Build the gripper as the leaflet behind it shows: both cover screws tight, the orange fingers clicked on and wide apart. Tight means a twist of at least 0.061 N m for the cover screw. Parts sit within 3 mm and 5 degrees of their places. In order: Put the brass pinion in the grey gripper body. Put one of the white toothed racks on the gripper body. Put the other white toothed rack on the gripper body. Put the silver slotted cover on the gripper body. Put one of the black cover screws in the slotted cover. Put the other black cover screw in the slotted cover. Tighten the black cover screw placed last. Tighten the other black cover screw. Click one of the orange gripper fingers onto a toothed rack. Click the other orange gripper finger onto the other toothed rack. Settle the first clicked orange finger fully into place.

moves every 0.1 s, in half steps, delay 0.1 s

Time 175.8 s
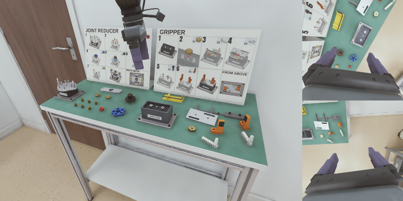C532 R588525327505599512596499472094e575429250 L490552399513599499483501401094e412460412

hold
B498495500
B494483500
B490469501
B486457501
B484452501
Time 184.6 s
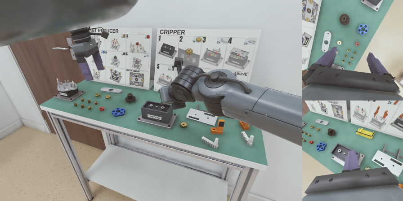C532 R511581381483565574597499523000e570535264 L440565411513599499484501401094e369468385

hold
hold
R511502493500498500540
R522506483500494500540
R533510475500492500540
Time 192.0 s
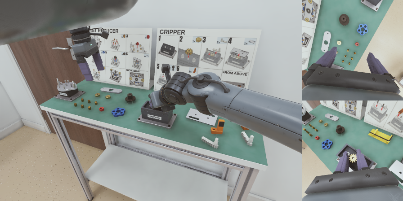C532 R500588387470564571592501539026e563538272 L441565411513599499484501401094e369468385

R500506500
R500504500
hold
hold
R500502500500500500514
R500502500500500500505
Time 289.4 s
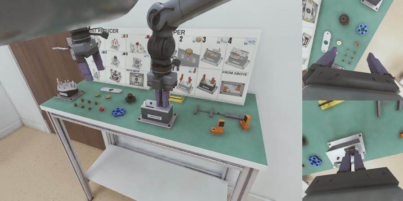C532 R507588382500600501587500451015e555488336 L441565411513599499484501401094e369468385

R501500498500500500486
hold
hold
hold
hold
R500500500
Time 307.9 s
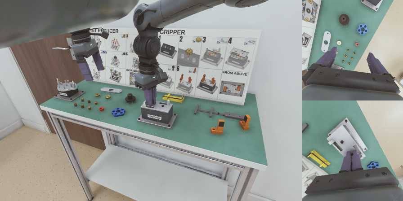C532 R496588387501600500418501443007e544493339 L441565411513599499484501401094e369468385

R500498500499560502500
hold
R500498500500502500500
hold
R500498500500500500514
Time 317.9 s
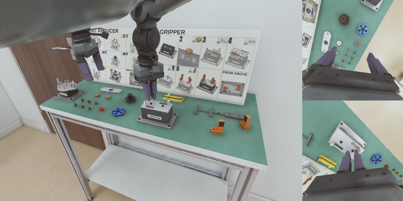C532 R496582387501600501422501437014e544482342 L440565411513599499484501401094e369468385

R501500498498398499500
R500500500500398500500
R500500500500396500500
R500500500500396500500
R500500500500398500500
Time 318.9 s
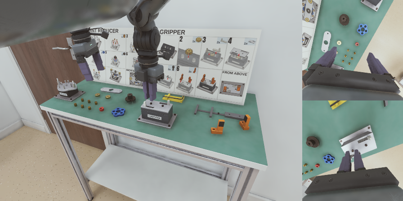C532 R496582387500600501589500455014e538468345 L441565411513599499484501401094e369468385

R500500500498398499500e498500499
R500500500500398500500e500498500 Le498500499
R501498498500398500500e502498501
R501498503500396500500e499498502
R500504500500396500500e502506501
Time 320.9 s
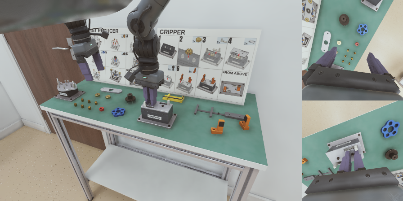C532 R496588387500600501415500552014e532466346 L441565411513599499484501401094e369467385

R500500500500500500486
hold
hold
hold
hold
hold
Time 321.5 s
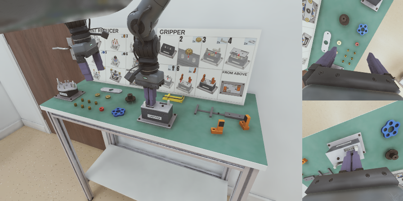C532 R496588387500600501415500552007e532466346 L441565411513599499484501401094e369467385

R500500500500506500500
R500500500500542500500
R500500500500582500500
R500500500500598500500
R500500500500600500500
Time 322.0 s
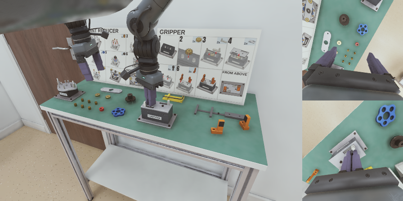C532 R496588387501600500452500588007e535471345 L441565411513599499484501401094e369467385

R500500500502600501500
R500500500502600501500
R500500500499598502500
R500500500499600502500
R500500500502600501500
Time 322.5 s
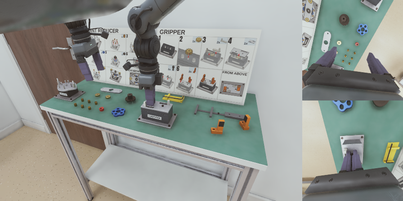C532 R496588387500600500536500593007e540478344 L441565411513599499484501401094e369467385

R500500500502600501500
R500500500500600500500
R498500499499598502500
R498500499499600502500
R498500499500600500500
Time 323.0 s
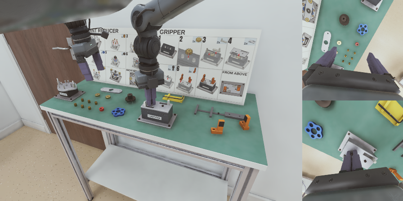C532 R496588387500600500599500513007e543488340 L441565411513599499484501401094e369467385

R500500500500600500500
R500500500500598500500
R500500500500598500500e503508499
R498500499502600501500e502500504
R498500499502600501500e505500499
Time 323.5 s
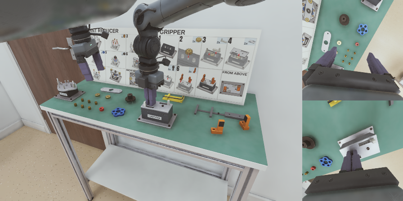C532 R496588387501600501567500426007e544493339 L441565411513599499484501401094e369468385

R499500502499594502500e498502499
R500500500499558502500
R500498500500520500500
hold
hold
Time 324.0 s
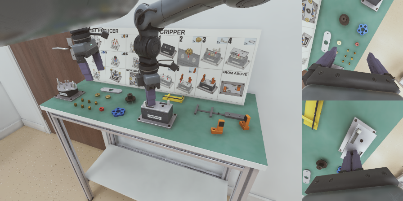C532 R496588387500600500528500404007e544493339 L441565411513599499484501401094e369468385

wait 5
R500496500500538500500e500490504
R500496500500570500500
R500498500500550500500
R500498500500518500500
hold
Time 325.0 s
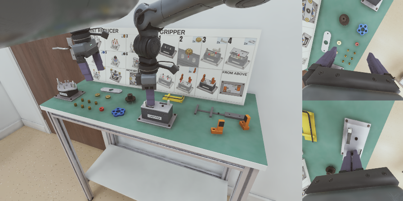C532 R496588387500600500495500400008e544493339 L441565411513599499484501401094e369468385

hold
R500498500500522500500e498494503
R500498500500546500500e500488504
R500498500500554500500
R500498500500550500500e500500500
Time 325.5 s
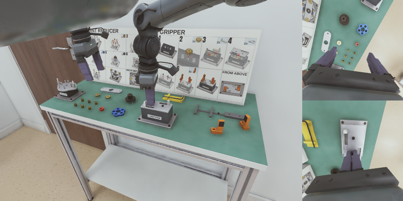C532 R496588387501600500471501404007e544493339 L441565411513599499484501401094e369468385

R500498500500530500500
hold
hold
R500500500500534500500e500498500
R500500500502564501500e502496501
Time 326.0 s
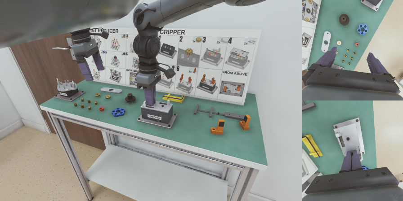C532 R496588387501600500454501411007e544493339 L441565411513599499484501401094e369468385

R500500500500546500500
R500500500499516502500
hold
hold
hold
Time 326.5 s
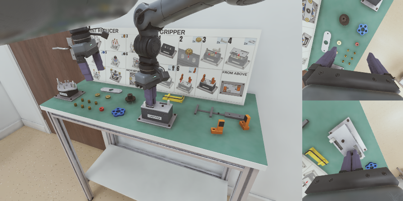C532 R496588387500600500429500430007e544492339 L441565411513599499484501401094e369468385

hold
hold
R498502499
hold
hold
R498502499500536500500
R498502499500564500500e496500502
R498502499500546500500
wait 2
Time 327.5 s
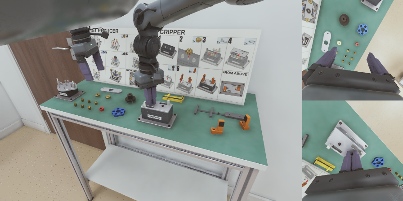C532 R496588387501600501411501455007e544492339 L441565411513599499484501401094e369468385

hold
R498502499500534500500
R498502499500564500500e500500500
R498502499499546502500
hold
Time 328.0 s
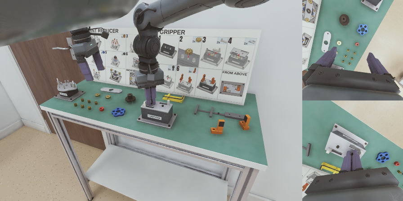C532 R496588387501600501402501478007e544493339 L441565411513599499484501401094e369468385

R498502499500502500500
hold
R498502499500500500514
R498502499500500500507
hold
hold
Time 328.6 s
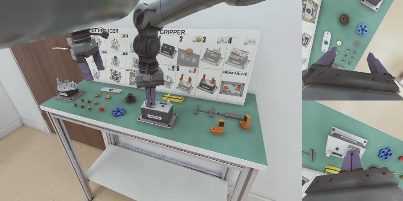C532 R496588387501600500401501486007e544493339 L441565411513599499484501401094e369468385

hold
hold
R499496502
R500476500e508482502
R500460500502492501500e514462508
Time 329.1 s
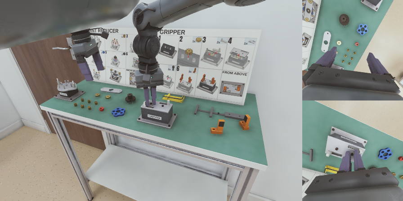C532 R495586387500600500401501485014e544491339 L440565411513599499484501401094e369468385

R502472501500454500500e508454510
R500490500498414499500e496460511
R498498499498396499500e492468509
R500500500500394500500
R502500501500394500500
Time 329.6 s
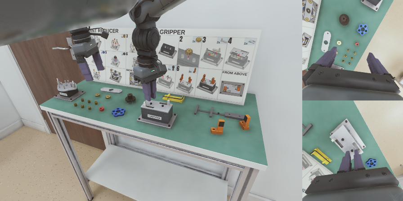C532 R495582387500600500431501428014e544482342 L440565411513599499484501401094e369468385

R502500501500394500500
R500500500500392500500
R500500500500392500500
R500500500500394500500
R500500500500394500500
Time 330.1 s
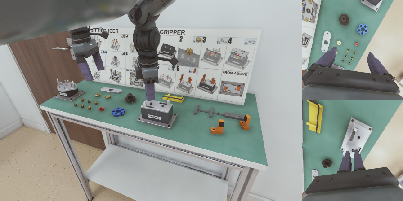C532 R496582387500600501536501407014e542473344 L441565411513599499484501401094e369468385

R500500500501394498500e480462507
R500502500501402498500e483474506
R500516500500440500500e495508501
R501530498500480500500e501534498
R501528498e502532497
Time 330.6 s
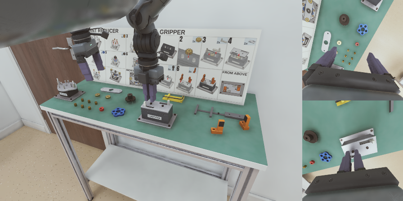C532 R496585387500600501587500451014e538470345 L441565411513599499484501401094e369468385

R500518500
hold
R500502500
R500500500500500500486
hold
hold
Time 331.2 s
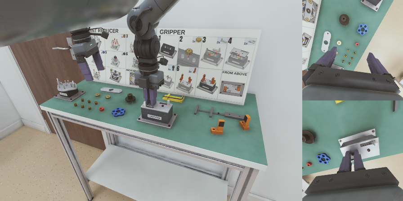C532 R496588387500600501587500451014e538474344 L441565411513599499484501401094e369468385

hold
hold
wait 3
R500500500500540500500
R500500500500580500500
R499500502499592502500
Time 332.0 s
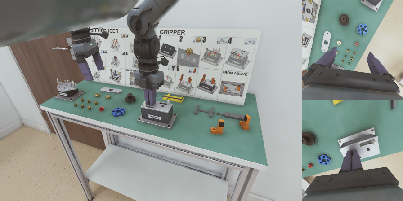C532 R496588387501600501580500440008e539476344 L441565411513599499484501401094e369468385

R499500502499592502500
R500500500502594501500e510524494
R500502500502588501500
R500502500500554500500
hold
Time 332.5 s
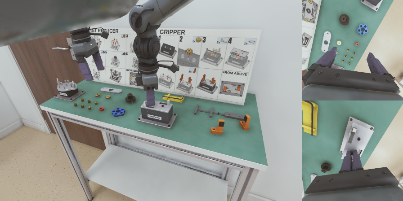C532 R496588387500600501500501400008e542484342 L441565411513599499484501401094e369468385

hold
hold
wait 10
R501502498500528500500
R501502498500558500500
R501502498500566500500
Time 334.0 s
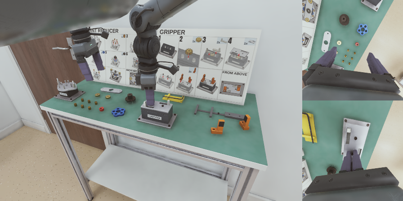C532 R496588387500600501488501401008e543485342 L441565411513599499484501401094e369468385

R500502500500562500500
R498502499499538502500
R497502501499514502500
hold
hold
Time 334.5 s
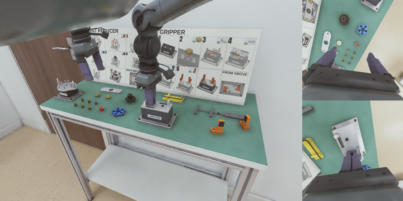C532 R496588387500600500448500415007e544489340 L441565411513599499484501401094e369468385

R498502499500528500500
R498502499500556500500
R498502499500566500500e500514496
R498502499500562500500
R498500499500538500500
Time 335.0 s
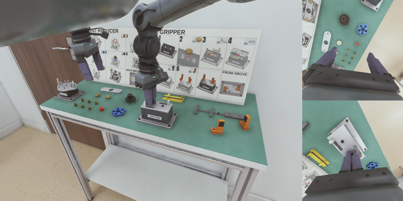C532 R496588387501600500418501443008e544492339 L441565411513599499484501401094e369468385

R498500499499514502500
hold
hold
R498500499500498500514
R498500499500498500507
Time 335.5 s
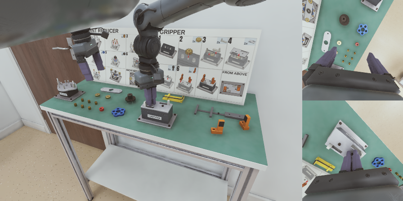C532 R496588387500600500412500453007e544493339 L441565411513599499484501401094e369468385

hold
hold
hold
hold
R502486501
